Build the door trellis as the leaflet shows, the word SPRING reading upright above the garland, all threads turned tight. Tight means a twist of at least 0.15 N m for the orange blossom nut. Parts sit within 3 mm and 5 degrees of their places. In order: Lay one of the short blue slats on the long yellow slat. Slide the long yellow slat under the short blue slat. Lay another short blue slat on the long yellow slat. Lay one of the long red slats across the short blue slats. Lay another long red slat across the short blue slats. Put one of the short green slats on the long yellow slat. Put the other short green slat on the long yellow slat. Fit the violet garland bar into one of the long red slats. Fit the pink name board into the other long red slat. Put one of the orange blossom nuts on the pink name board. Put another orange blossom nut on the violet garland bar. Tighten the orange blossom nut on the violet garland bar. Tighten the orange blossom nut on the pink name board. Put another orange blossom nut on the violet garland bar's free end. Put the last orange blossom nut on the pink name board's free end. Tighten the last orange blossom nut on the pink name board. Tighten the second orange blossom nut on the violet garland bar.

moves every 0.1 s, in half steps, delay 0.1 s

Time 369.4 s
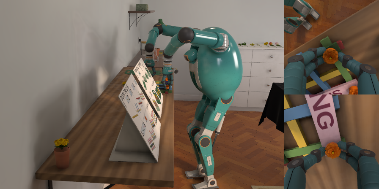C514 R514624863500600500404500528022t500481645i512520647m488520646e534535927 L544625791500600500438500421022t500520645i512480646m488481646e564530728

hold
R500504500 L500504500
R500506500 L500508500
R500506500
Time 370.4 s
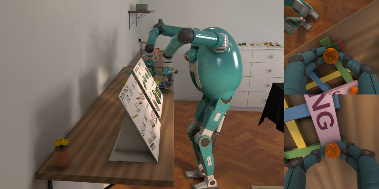C514 R514625863499600500405499530022t500481645i512520646m488519646e534535927 L544626791500600500437500423022t500520645i512480646m488481646e564531728

R498500498500586500500 L500502500500600500500e497494506
R498500498498588500500 L500502502500606500500t500492498i500507498m500505499
R498500500498586500500e500496498 L502502502500604500500t500491497i500508497m500506498
R498500500500588500500 L502502500500604502500t500490496i500509497m500507498
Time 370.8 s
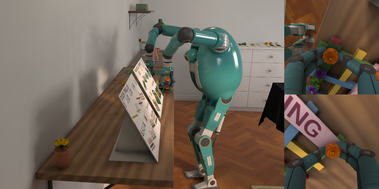C514 R514625863500600500437500577022t500481645i512520646m488519646e534535927 L544626791500600501402500481022t500520645i512480646m488481646e564530729

R498500500500588500500 L502502500500604502500t500488496i500510497m500508498e497494506
R498500500500586502500 L502502500500602500500t500489496i500509498m500507498
R498500500500586502500 L502502500500604500500t500487495i500510497m500508497
R498500500500586500500t500511496i500492498m500491497e500496498 L502502498500604500500e499496504
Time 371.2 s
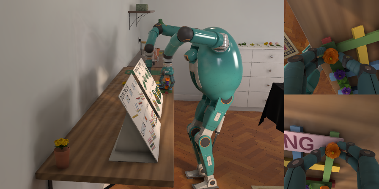C514 R514625863500600500498500600022t500481645i512519646m488519646e534535926 L544626791500600500417500556022t500520645i512481646m488482646e563529730

R498500500500588500500 L502502498498604500500
R498500500500588500500 L502502498498604500500
R498500500500588502500 L502502498500604500500e500496502
R498500502500588502500 L502502498500604500500
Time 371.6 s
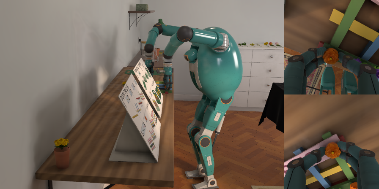C514 R513625863500600500559500580022t500481645i512520647m488519646e534535926 L544626791501600500481501598021t500520645i512481646m488482646e563529731

R500500502498588500500e500496500 L502502498500604500500
R500500502498586500500 L502502498500604500500e500494502
R500500502500588500500 L503502496500604500500
R500500502500588500500 L503502496500604500500
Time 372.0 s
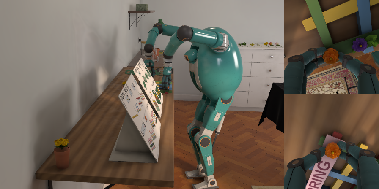C514 R513625863500600500596500527022t500481645i512520647m488519646e534534926 L545626791500600500556500583021t500520645i512481646m488482646e563528731

R500502502500586502500 L501502496500604500500e500496502
R500500502500586502500 L501502496500604500500
R500500502500588500500e500496498 L501502496500604500500t500486495i500511497m500509498
R500500502500588500500 L500502498498602500500
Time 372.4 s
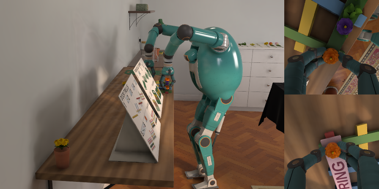C514 R513625863500600500593500462022t500481645i512520647m488519646e534534926 L545626791500600500598500519021t500520645i512481646m488482646e563527731

R500500502500588500500 L498502498498604500500
R502502500500586502500 L498502498500604500500e500494502
R502500500500588502500 L498502498500604500500
R500500500498582500500e500494500 L498502498500596500500t500488496m500508498
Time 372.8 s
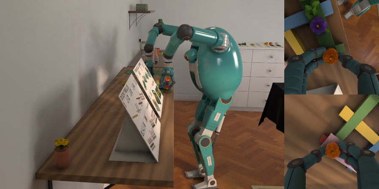C514 R513625864500600500550500413022t500481645i512520647m488519646e534534926 L545626790500600500583500444021t500519645i512480646m488482646e563526732

R500500500500550500500 L498502498500560500500
R500500500500518500500
L500502500
Lt500489496i500510497
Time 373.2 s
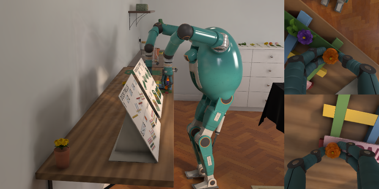C514 R513625864500600500513500401022t500481645i512520647m488519646e534533926 L544626790499600500549501413021t500519645i512480646m488481646e563526731

Rt500508497i500494498m500494498 Lt500492497i500507498m500506498
Rt500503499i500498499m500498499 Lt500497499i500503499m500502499
R500502500500498500500t500499500i500501500m500501500 Lt500501500i500499500m500499500
R500502500500496500500t500498500i500502500m500502500 L500502500500496500500t500502500i500498500m500498500
Rt500497500i500503500m500503500 Lt500503500i500497500m500497500
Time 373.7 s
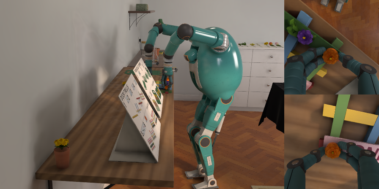C514 R513625864500600500514500401024t500479645i512521647m488521646e534533926 L544626790499600500549500413024t500521645i512479646m488480646e563526731

R500502500500498500500t500496500i500504500m500504500 L500502500500496500500t500504500i500496500m500496500
R500500500500490500500t500494500i500506500m500506500 L500500500500490500500t500505500i500495500m500494500
R500498500500456500500i500504500m500504500 L500498500500456500500t500506500
R500498500502422500500 L500498500500420500500e500498502
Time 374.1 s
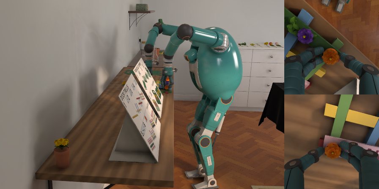C514 R513625864500600500522500403034t500474645i512526647m488525646e534533926 L544627790499600500557500418033t500525645i512475646m488475646e563526731

R500500500502404500500 L500498500500402498500
R500498500500396500500 L498498500502396498500
R500500500500394500500 L498500500502394500500e503502496
R500498500500394500500 L500498500500394500500
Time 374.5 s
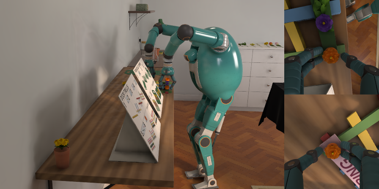C514 R513625864500600500582500442038t500472645i512527647m488527646e534534927 L544626790500600500597500478038t500529645i512473646m488473646e563526731

R500498500500394500500e500496498 L500498500500394500500
R500500500500394498500 L500500500502394500500
R500498498500392500500 L500498500502392500500e503500496
R500500500500394500500 L500498500502394498500
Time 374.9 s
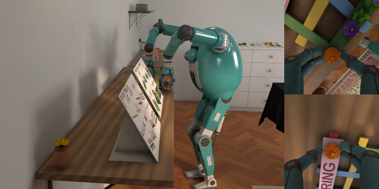C514 R513625864500600500598500519038t500472645i512527647m488527646e535534927 L544626790499600500584500555038t500529645i512473646m488473646e564527730

R500500500500394500500 L500498500502394498500
R500500500500394500500 L500502500500392498500e500502498
R500500500500394500500 L500500500500394500500
R500500500500394500500e498498498 L500500500500394500500
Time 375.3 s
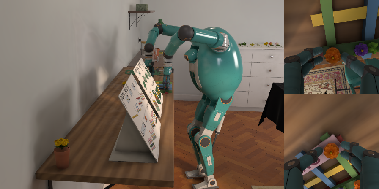C514 R513624864500600499555501584038t500472645i512527647m488527646e535534928 L544626790500600501519499598038t500529645i512473646m488473646e564527730

R500502500500394500500 L502500500500394500500
R500500500500394500500 L500500500502394500500e500502500
R500498500500392500500 L498500500502394500500
R500500500502394500500 L500500500502394498500
